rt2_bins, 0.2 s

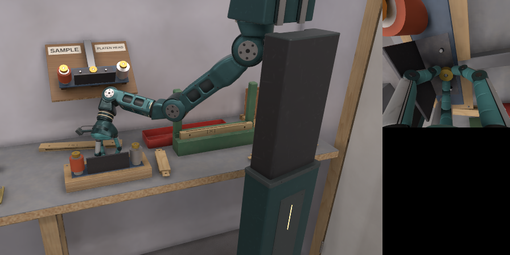R 415 384 70, -10 3 -99, 56 -82 -8, 25, tips 0 -21 153, 18 10 153, -18 10 153. Base. Camera -706 771 745, 74 -52 -42, -56 -83 2

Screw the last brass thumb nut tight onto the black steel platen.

0 128 128 128 128 128 128 242 128 142 120 112 118 115 145 118 115 128 128 128
